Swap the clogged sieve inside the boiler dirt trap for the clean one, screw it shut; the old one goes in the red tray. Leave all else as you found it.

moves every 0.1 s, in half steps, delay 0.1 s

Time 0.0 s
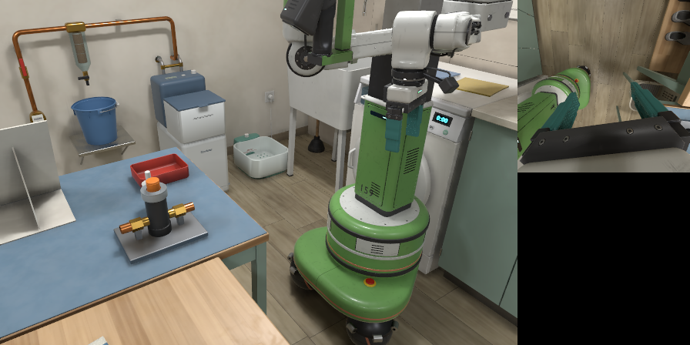C529 R580597456505600496435501424094e624551525

hold
R500496500
R500486500e500488500
R500474500e500474500
R500464500e500462500
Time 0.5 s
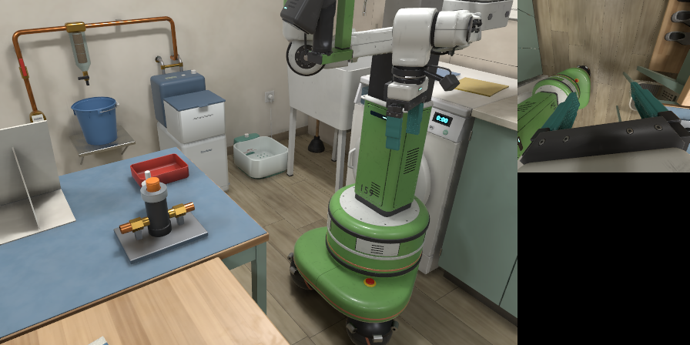C529 R580594456505600496435501424094e624548525

R500454500e500458500
R500450500e500456500
R499452502e500456500
R499452502e500454500
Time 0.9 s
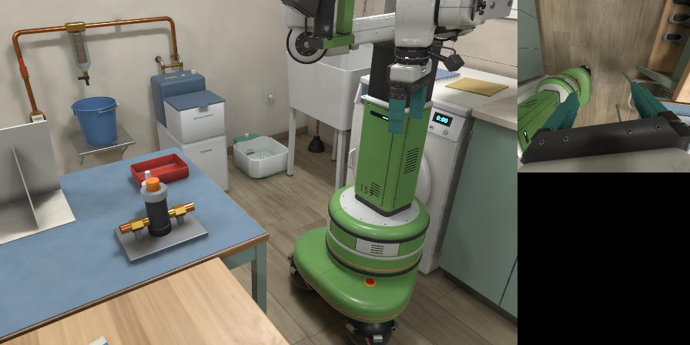C529 R580584456505600496435501424094e624539525

R500454500e500454500
R500458500e500456500
R500456500e500456500
R500454500e500456500
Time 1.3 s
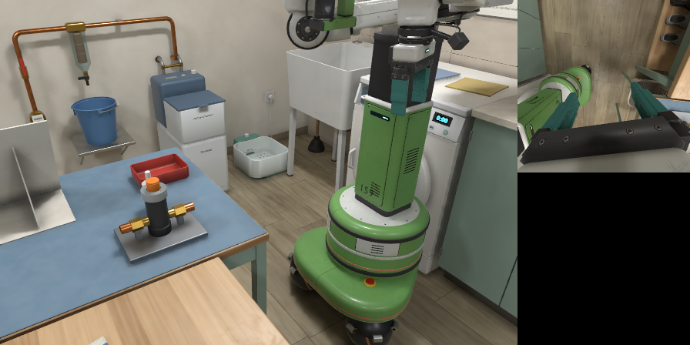C529 R580574456505600496435501424094e624529525

R500456500e500458500
R500460500e500460500
R500462500e500460500
R500460500e500460500
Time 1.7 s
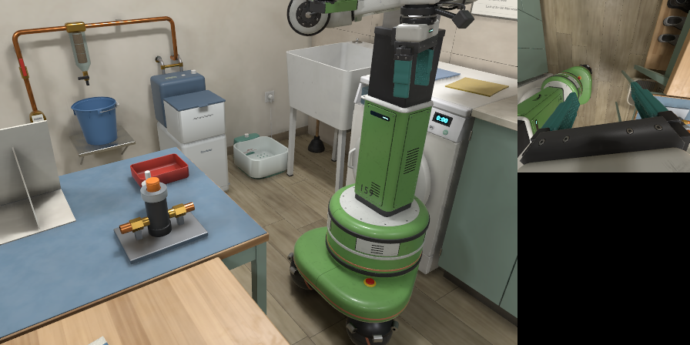C529 R580565456505600496435501424094e624520524

R499460502e500462500
R499460502e500462500
R500466500e500462500
R500476500e502468501
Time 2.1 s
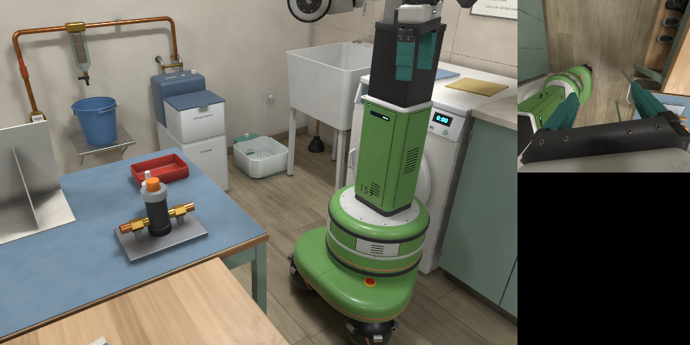C529 R580557456505600496435501424094e624512525

R500488500
hold
hold
hold
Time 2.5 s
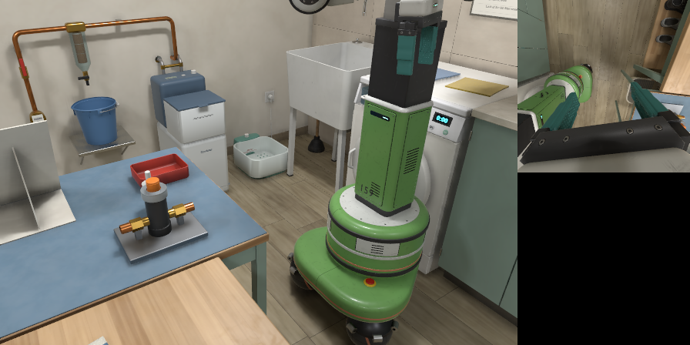C529 R580556456505600496435501424094e624510525

hold
hold
Re501514496
Re503532490
Re502542486
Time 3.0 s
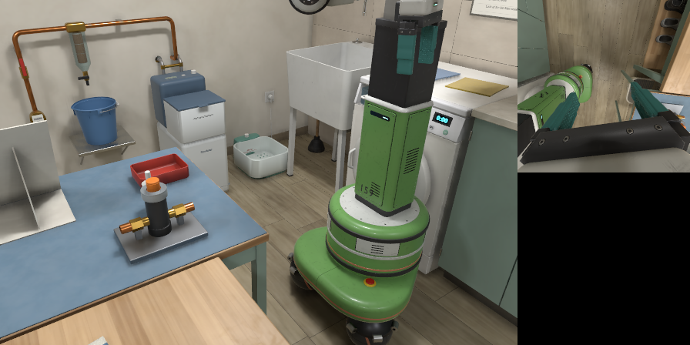C529 R580556456505600496435501424094e624513524

R496500501500502500494
R485504500500506500500e497498491
R466510501500512500500e491470487
R442518499502522499500e490472472
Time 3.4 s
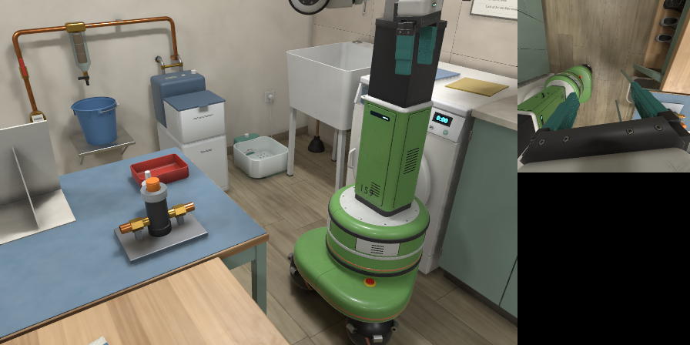C529 R577556456505600496433501426088e624514521

R423524498502530499500e484492449
R407530498502534501500e478508433
R400534500504538501500e471512423
R396534499504540501500
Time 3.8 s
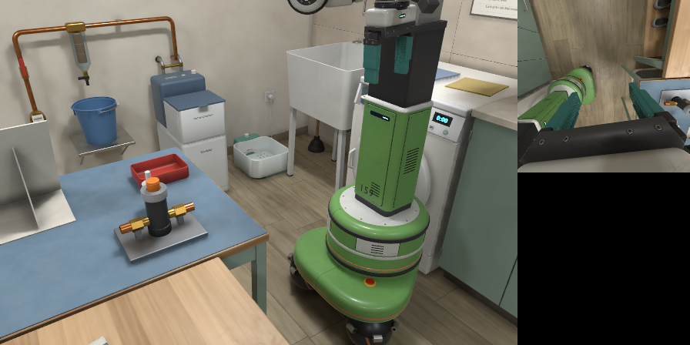C529 R560562456505600497418502443088e619513508

R396532499502540501500
R396532498502538501500
R396534498502538501500e444512415
R396534498502540501500
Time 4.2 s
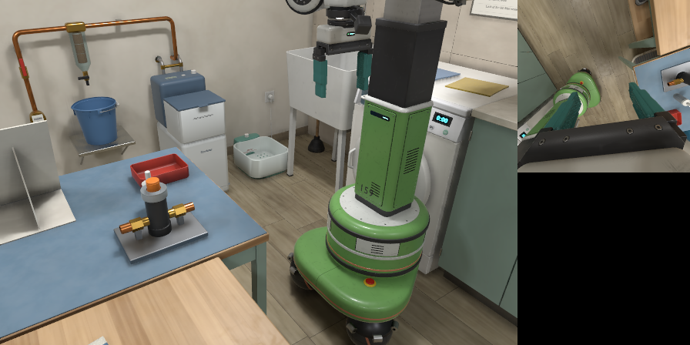C529 R538569455504600498405503469088e608517489

R398532499502540501500
R396534498501538502500
R396534499501538502500
R396532498502540501500e412542430
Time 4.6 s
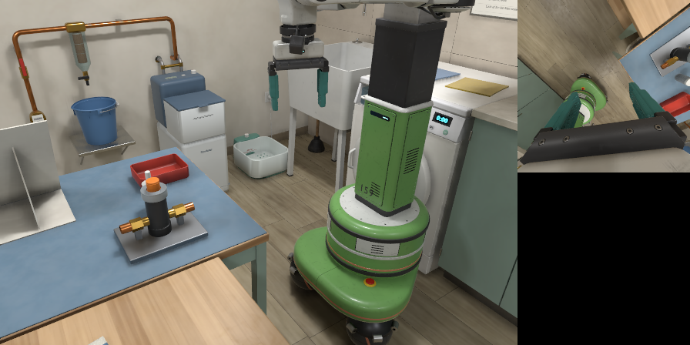C529 R516577455503600498400503498088e592522472

R397532497502540501500e406576439
R396534499501540502500e405582449
R398534499501538502500e406558458
R398534499500538500500e400550464
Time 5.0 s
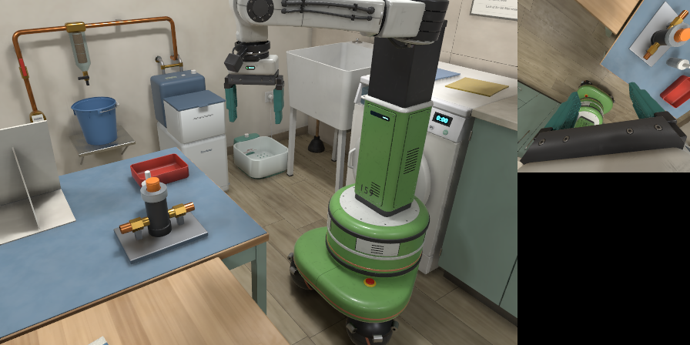C529 R493584454502600499404502528088e571536460

R396532499499540502500e402534471
R396534499501540502500
R398534499501538502500
R398534499499538502500
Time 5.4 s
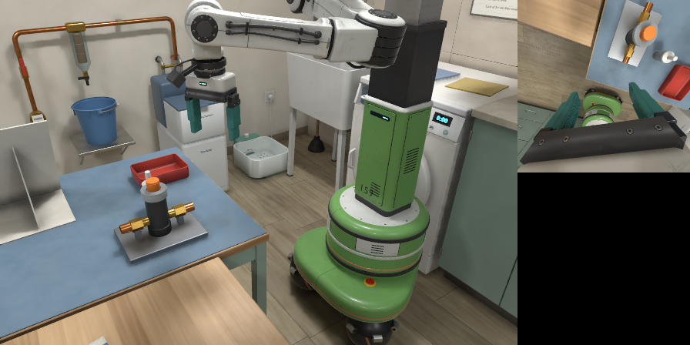C529 R471592454501600500416501555088e550542455

R399532497499538502500
R407530498499536502500
R421526498499530502500
R444518498499522502500e448496501
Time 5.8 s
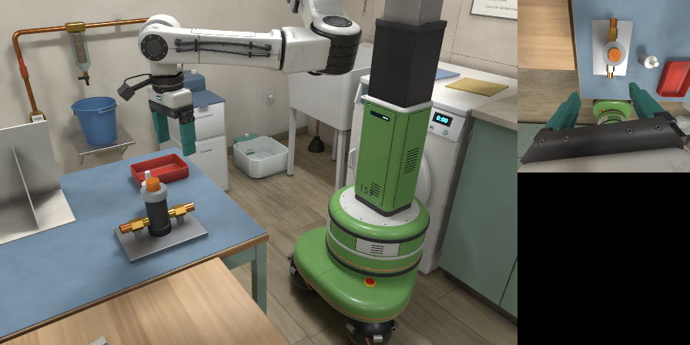C529 R450599454501600500434501575088e530544454

R465508498499514502500
R484502499
hold
hold
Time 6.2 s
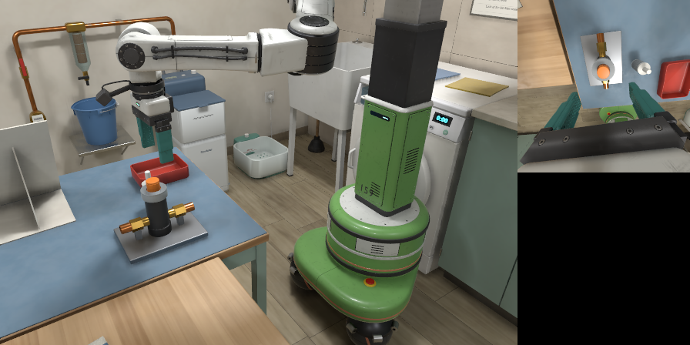C529 R444601453500600500441500581088e526543454

hold
hold
R497510497
R491522495500502500500
R484542491500506500500
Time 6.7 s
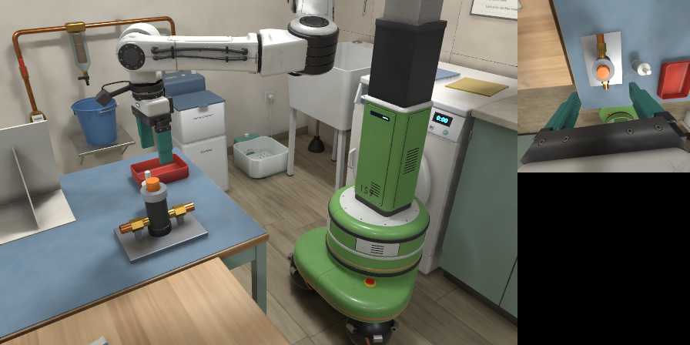C529 R443602453500600500441500581088e525544454

R479556487500506500486
R484562491500504500500
R493558496
R498554499
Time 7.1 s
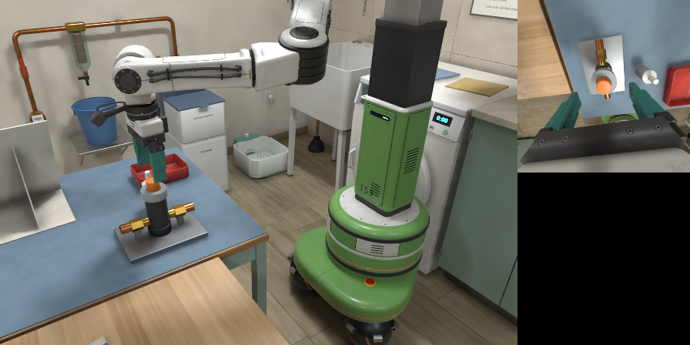C529 R440614451500600500444500583081e522551456

R500550500
R500542500
R500530500499500502460
R500518500500500500460
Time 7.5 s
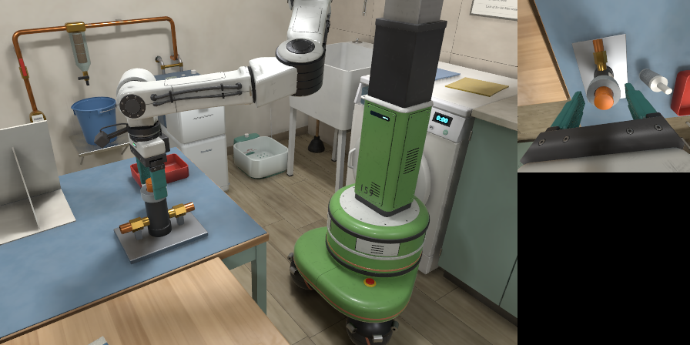C529 R440624451500600500444500583070e521556458

R502506501500500500460
R500502500500500500490e501494498
R500502500500500500490
R500502500500500500490
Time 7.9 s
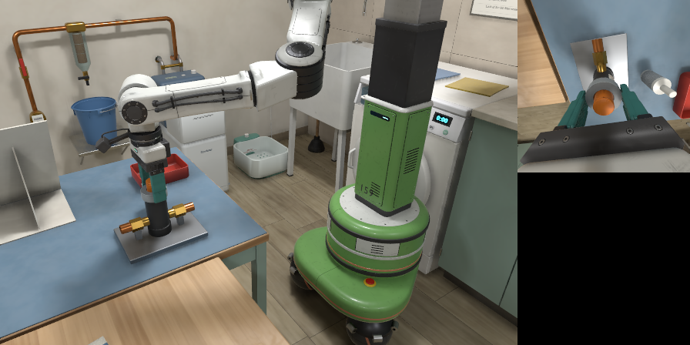C529 R440625451500600500444500583059e521555458

hold
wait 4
R500500500500454500500
R500500500500408500500
R500500500500388500500e502518507
